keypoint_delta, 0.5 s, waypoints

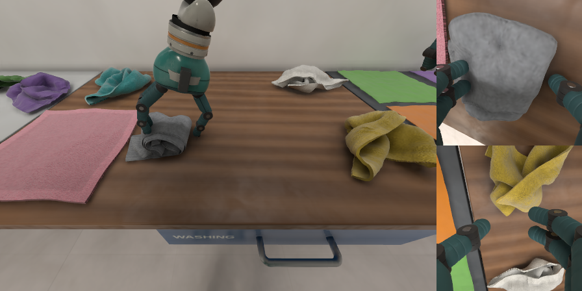R 384 85 267, -18 98 0, -98 -18 0, 40, tips 0 -29 145, 12 28 146, -12 28 147. L -94 202 257, -32 95 -5, 93 32 18, 83, tips 0 51 146, 12 -49 147, -12 -50 147. Base. Head 0 45. Camera 1035, 0 71 71, 100 0 0

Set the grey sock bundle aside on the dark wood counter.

R500500500t500500500i500500500m500500500 L499503501478496493505497499t500495500i500509500m500509500 B500500500
